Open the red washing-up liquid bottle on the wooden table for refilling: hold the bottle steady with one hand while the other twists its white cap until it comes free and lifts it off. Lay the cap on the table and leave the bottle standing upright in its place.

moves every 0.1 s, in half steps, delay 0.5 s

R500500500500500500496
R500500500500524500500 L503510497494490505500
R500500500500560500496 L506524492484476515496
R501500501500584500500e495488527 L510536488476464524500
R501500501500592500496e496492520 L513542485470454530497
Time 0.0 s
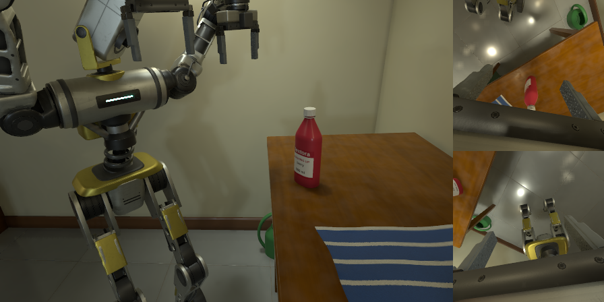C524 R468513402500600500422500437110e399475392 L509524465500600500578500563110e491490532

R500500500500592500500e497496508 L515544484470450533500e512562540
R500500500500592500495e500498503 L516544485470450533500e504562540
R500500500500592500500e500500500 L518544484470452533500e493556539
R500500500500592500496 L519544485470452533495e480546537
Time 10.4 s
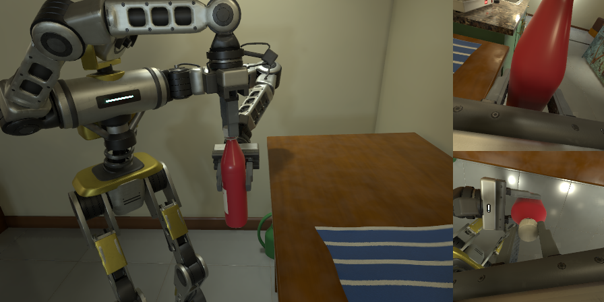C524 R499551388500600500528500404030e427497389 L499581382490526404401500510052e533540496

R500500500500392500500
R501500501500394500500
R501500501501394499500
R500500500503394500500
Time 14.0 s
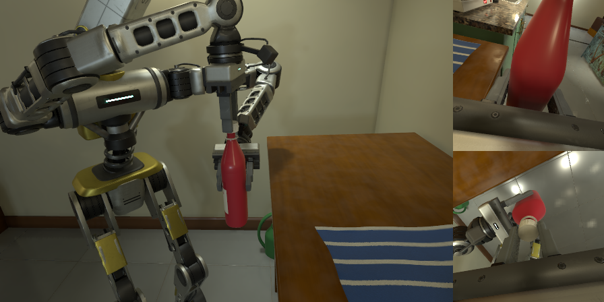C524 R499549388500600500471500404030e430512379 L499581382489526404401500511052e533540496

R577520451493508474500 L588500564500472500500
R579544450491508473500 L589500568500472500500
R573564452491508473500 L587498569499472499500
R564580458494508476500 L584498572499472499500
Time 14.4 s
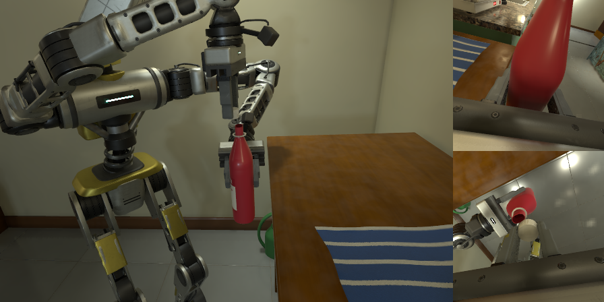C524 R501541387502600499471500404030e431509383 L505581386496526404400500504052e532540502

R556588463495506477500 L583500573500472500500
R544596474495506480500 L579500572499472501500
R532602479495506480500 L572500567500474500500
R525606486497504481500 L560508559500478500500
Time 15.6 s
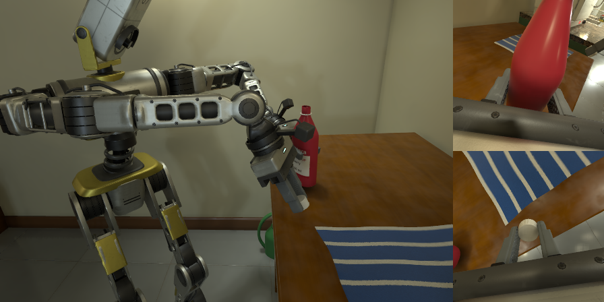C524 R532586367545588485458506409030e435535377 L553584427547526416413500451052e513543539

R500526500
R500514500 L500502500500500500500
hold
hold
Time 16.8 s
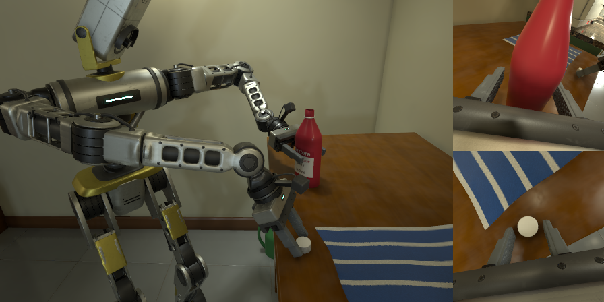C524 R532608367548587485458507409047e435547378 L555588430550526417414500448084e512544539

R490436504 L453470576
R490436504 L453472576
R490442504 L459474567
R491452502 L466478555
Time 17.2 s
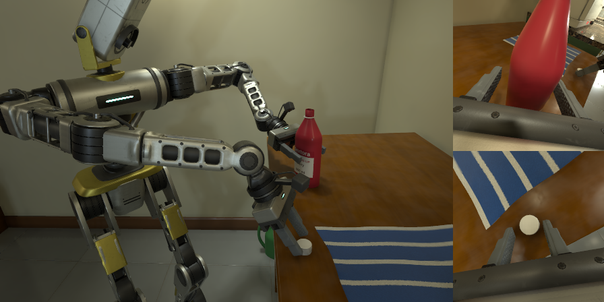C524 R532607367548587485458507410047e435546377 L554587432550526417414500448084e510544541

R494462500 L474484543
R497480500 L486492523
R500494503 L495498507
hold
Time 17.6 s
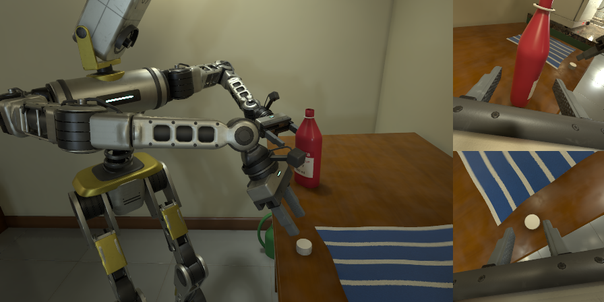C524 R530594368548586485458507410047e432538373 L545581447550526418415500448084e490542555

hold
hold
hold
hold
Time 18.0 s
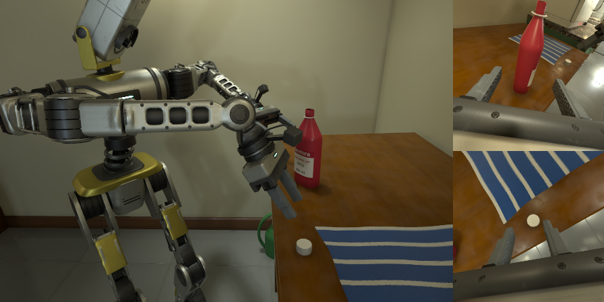C524 R529585368548586485458507410047e431533371 L539578456550526417415500448084e475542560

hold
hold
hold
hold
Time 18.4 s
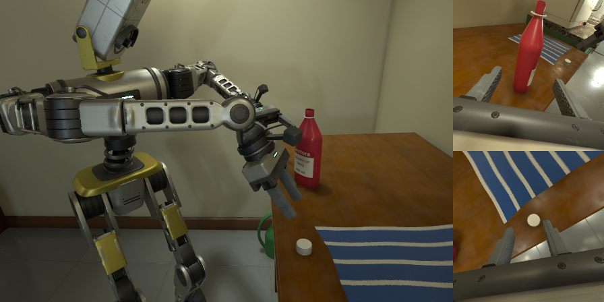C524 R529585368548587485458507410047e431533371 L539578456550526417414500448084e475542560

hold
hold
hold
hold
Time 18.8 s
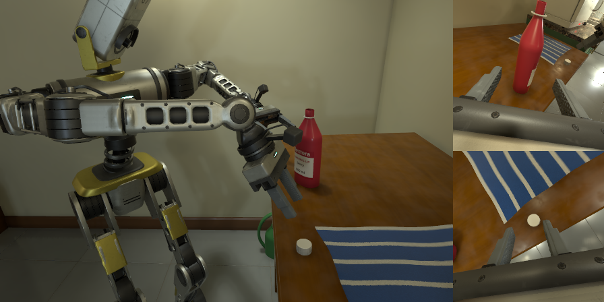C524 R529585368548587485458507410047e431533371 L539578456550526417414500448084e475542560

done
